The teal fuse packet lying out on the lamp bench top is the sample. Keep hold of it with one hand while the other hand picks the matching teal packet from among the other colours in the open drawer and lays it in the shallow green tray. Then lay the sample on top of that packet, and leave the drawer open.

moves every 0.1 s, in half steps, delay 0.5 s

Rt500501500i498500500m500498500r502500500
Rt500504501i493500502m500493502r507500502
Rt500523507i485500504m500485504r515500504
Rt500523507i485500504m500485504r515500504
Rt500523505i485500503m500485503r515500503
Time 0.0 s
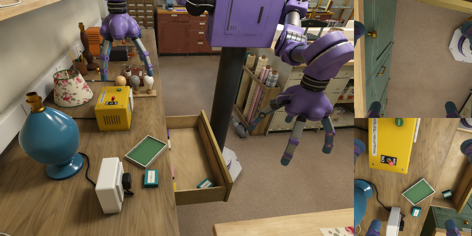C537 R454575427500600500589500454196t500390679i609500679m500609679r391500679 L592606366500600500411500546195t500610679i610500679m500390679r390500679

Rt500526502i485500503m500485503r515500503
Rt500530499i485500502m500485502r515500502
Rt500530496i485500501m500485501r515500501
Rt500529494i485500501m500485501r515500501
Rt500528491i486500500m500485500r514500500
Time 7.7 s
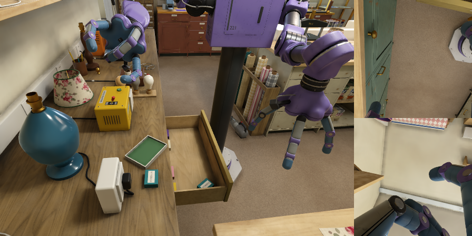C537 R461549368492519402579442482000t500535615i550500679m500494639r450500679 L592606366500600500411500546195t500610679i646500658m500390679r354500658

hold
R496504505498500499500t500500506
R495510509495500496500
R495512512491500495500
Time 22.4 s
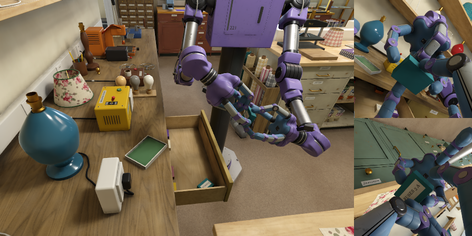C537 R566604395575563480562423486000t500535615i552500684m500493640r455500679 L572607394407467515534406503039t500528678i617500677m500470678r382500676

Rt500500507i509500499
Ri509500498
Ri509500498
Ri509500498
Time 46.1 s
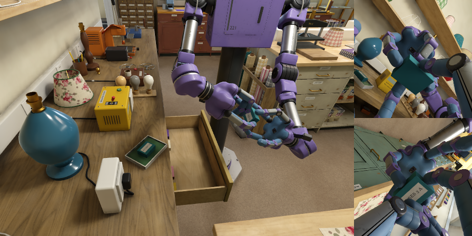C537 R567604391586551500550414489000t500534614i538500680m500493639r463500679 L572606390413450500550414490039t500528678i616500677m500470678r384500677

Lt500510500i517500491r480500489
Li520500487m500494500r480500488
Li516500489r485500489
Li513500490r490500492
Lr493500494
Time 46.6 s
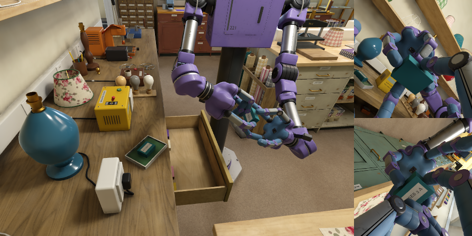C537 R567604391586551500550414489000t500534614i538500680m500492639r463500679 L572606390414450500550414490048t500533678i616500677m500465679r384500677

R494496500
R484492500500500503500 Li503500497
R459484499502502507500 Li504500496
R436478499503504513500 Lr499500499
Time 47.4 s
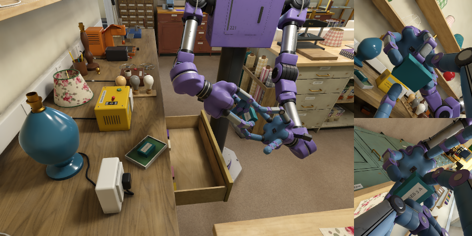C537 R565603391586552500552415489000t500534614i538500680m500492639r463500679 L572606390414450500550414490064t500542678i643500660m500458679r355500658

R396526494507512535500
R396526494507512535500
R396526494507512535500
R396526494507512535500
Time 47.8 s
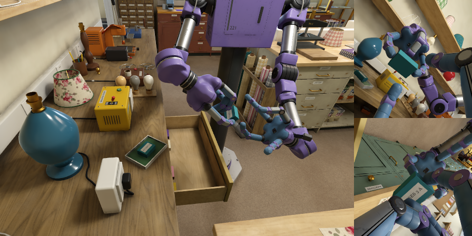C537 R547601390576565498563425483000t500534614i538500680m500493639r463500679 L572606390413450500550414490064t500542678i645500658m500458679r354500658

R397528492507514535500
R399528493507514535500
R397528495509512536500
R397526492509512536500
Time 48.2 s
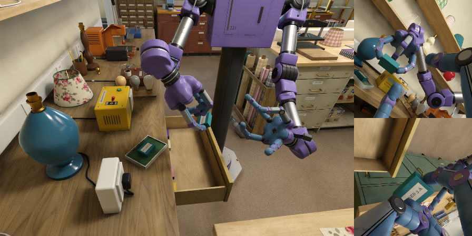C537 R524607388558581495578443474000t500534614i538500680m500492639r463500679 L572606390413450500550414490064t500542678i646500658m500458679r354500658

R400530492506512536500
R406534494506512536500
R426538495506512534500
R451542496505510528500
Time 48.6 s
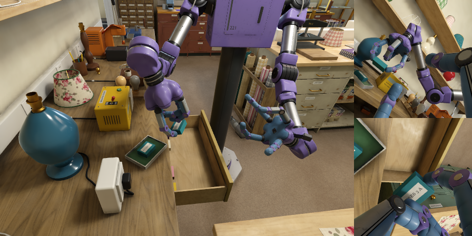C537 R501613387536593495586465463000t500534614i538500680m500492639r463500679 L572606390413450500550414490064t500542678i646500658m500458679r354500658

R476536498502506520500
R493524499501502511500
R501512498
hold
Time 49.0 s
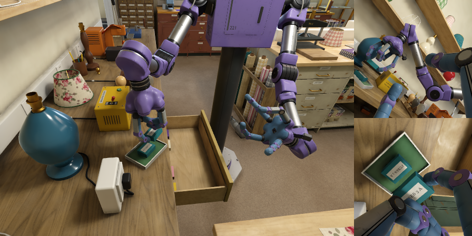C537 R479620385512599498588488454000t500534614i538500680m500492639r463500679 L572606390413450500550414490064t500542678i646500658m500458679r354500658

R500500500499500502500
hold
hold
R502508501500502500500
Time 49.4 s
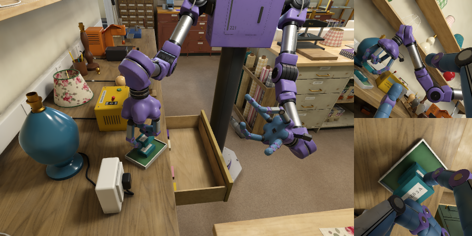C537 R474626385501600500587499451000t500534614i538500680m500492639r463500679 L572606390414450500550414490064t500542678i646500658m500458679r354500658

R502516501
R502524501
R500530503500502500500
R502530504
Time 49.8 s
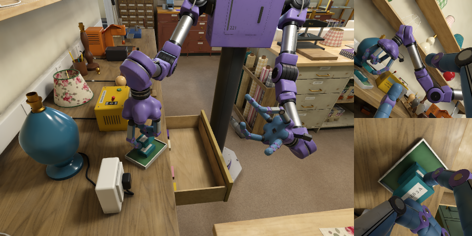C537 R474626384500600500587500451000t500534614i538500680m500493639r463500679 L572606390414450500550414490064t500542678i646500658m500458679r354500658

R502522501
R501512498498500499500
R500508500
hold
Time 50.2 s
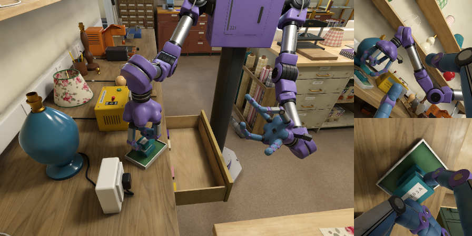C537 R474630385500600500587500450000t500534614i538500680m500492639r463500679 L572606390414450500550414490064t500542678i646500658m500458679r354500658

hold
hold
Ri505500499r495500499
hold
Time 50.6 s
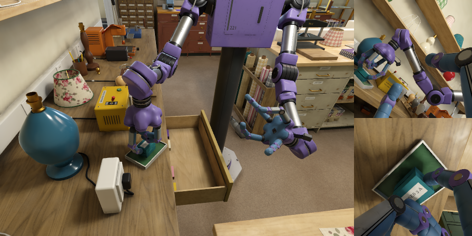C537 R474634385501600500586499449000t500534614i538500680m500492639r463500679 L572606390414450500550414490064t500542678i646500658m500458679r354500658

Rt500500505i505500499r495500499
Rt500500506i507500500m500495491r493500500
Rt500500507i507500500r492500500
Ri507500500r492500500
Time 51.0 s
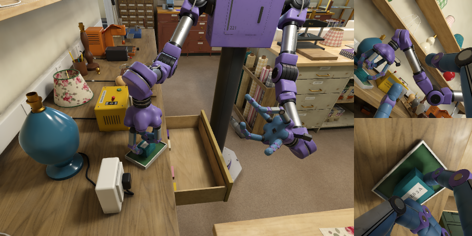C537 R474634385501600500586499449000t500534614i538500680m500492639r463500679 L572606390414450500550414490064t500542678i646500658m500458679r354500658

Ri506500500r494500500
Rt500499507
Rt500498505m500494492
Rt500498504
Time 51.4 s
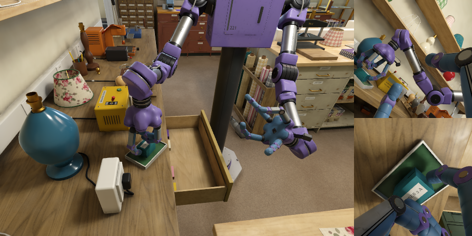C537 R474634385501600500586499449000t500535614i545500679m500492639r455500678 L572606390414450500550414490064t500542678i646500658m500458679r354500658

hold
Rt500499505
hold
R500496500t500500506m500495491
R500490500t500500507
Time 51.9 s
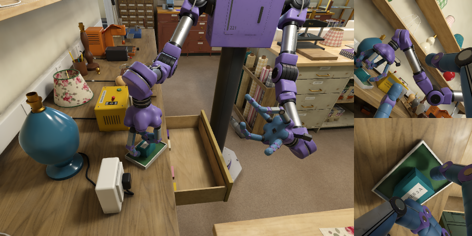C537 R474634385501600500586499449000t500534614i552500679m500493639r448500678 L572606390414450500550414490064t500542678i646500658m500458679r354500658

R500472497
R500448494497500500500
R500426487493500499500t500499504m500494491
R499414476490500499500t500498504m500494492
R500410463487500500500
R502410454487500500500t500499505m500495492
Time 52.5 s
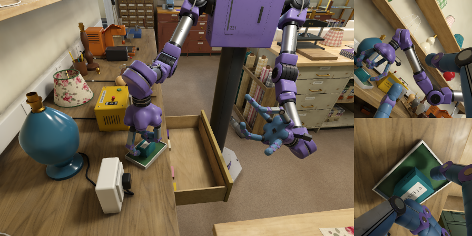C537 R475633385501600500586499449000t500535615i552500679m500493639r448500678 L572606390414450500550414490064t500542678i646500658m500458679r354500658

R500416456487500500500m500495492
R501426459487500500500t500500506m500495491
R500444469490500499500t500500507
R500466482494500500500
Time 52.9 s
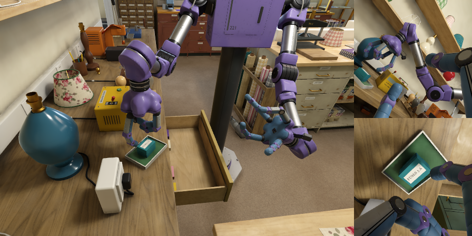C537 R474617381501600493586496449000t500534614i552500679m500493639r448500678 L572606390414450500550414490064t500542678i646500658m500458679r354500658

R499484492
Rt500498504m500494492
hold
hold
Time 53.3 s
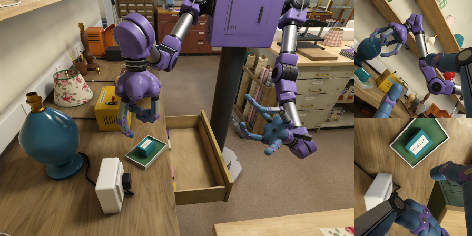C537 R475600372501599484586491450000t500535614i552500679m500493639r448500678 L572606390414450500550414490064t500542678i646500658m500458679r354500658

Rt500499505m500495491
Rt500500506
Rm500495491
Rt500500507
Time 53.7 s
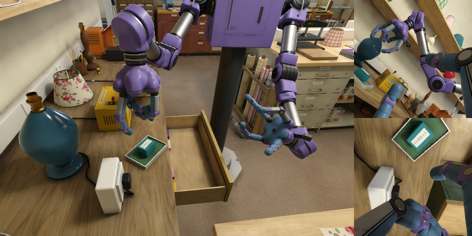C537 R475597370501599483586491450000t500534614i552500679m500493639r448500678 L572606390414450500550414490064t500542678i646500658m500458679r354500658

hold
hold
Rt500498504m500494492
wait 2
Rt500499505
Rm500495492
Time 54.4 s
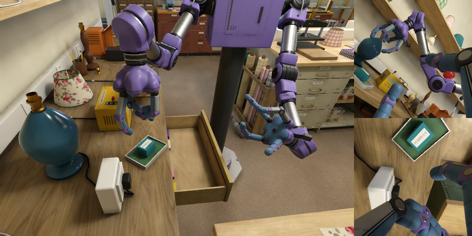C537 R475597370501599483586491450000t500535615i552500679m500494639r448500678 L572606390414450500550414490064t500542678i646500658m500458679r354500658

Rt500500506m500495491
Rt500500507
hold
hold
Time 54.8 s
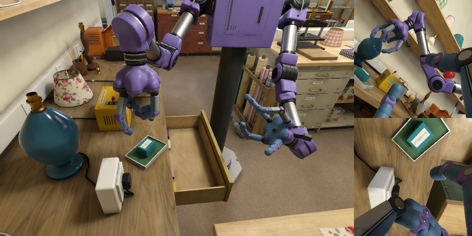C537 R475597370501599483586491450000t500534614i552500679m500493639r448500678 L572606390414450500550414490064t500542678i646500658m500458679r354500658

Rt500498505m500494492
Rt500498504
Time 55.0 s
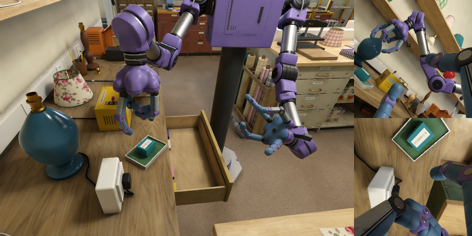C537 R475597370501599483586491450000t500535614i552500679m500493639r448500678 L572606390414450500550414490064t500542678i646500658m500458679r354500658

hold
Rt500499505
Rm500495492
Rt500500506m500495491
Rt500500507
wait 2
Rt500498505m500494492
Rt500498504
hold
Rt500499505
Rm500495492
Rt500500506m500495491
Rt500500507
done
